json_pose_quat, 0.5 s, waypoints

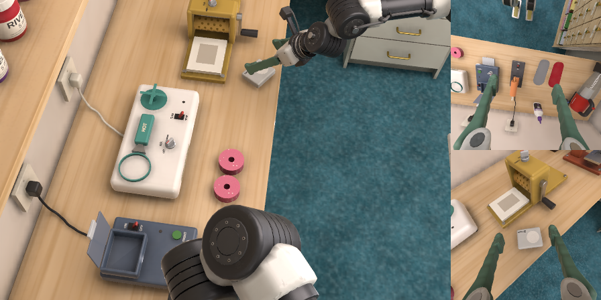R 553 -686 99, 57 -37 -74, -55 -84 0, 103. L 576 135 372, 0 0 -100, 0 100 0, 124. Camera 525 336 1222, 7 -53 -85, -99 -15 1
{"right": {"position": [0.553, -0.686, 0.099], "rotation": [0.106, 0.893, -0.265, 0.348], "gripper": 0.103}, "left": {"position": [0.576, 0.135, 0.372], "rotation": [0.000, 0.000, 1.000, 0.000], "gripper": 0.124}}

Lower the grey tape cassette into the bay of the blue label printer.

{"right": {"position": [0.550, -0.690, 0.095], "rotation": [0.106, 0.892, -0.265, 0.350]}, "left": {"position": [0.576, 0.136, 0.372]}}
